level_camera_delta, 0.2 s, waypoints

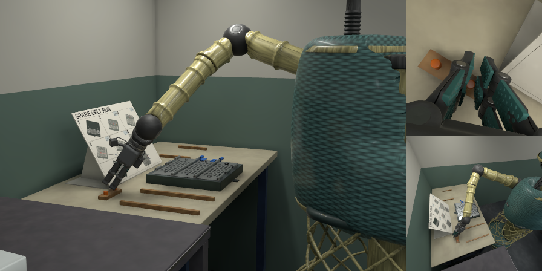R -313 455 1585, -57 82 4, 8 0 100, 12. Base. Camera 1348, 0 18 98, 100 0 0

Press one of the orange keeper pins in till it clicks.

R501479501500500500488 B500500500
